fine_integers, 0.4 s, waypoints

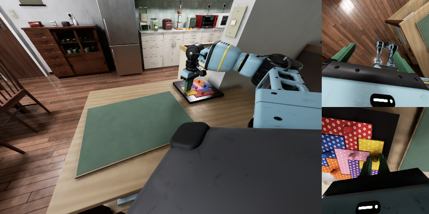R 386 -624 38, 0 1 -100, 27 96 1, 22. L 361 246 287, 0 0 -100, 0 -100 0, 110. Base. Head -55 42. Camera 198 -69 393, 43 -61 -67, -82 -57 0
38636,-62449,3802,4354,31102,138,2167,36066,24584,28695,31401,21,-22,11000,0,0,0,-9610,7316

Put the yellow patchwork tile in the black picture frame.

38367,-62604,8439,4352,31088,149,2167,36067,24582,28698,31401,21,-21,11000,-12,-9,0,-9608,7315
